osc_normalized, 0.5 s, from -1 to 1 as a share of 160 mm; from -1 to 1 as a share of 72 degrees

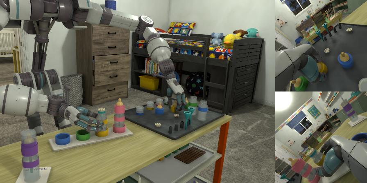R 615 -62 75, 64 73 -25, 75 -66 0, 63, tips 21 16 153, 30 99 155, 6 100 154. L 648 469 32, 0 0 -100, -99 17 0, 39, tips 22 -28 153, 31 -86 154, 6 -88 154. Base. Camera 1442 -705 509, -66 70 -27, 72 69 4

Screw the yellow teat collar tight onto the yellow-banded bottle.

[0.000, 0.000, 0.000, 0.000, 0.000, 0.000, -0.06, 0.000, 0.000, 0.000, 0.000, 0.000, 0.000, 0.000, 0.000, 0.000, -0.028, -0.244, 0.388, -0.001, 0.000, 0.019, 0.60, -0.005, 0.027, 0.011, -0.004, -0.017, 0.005, -0.002, -0.012, 0.004, 0.000, 0.000, 0.000]
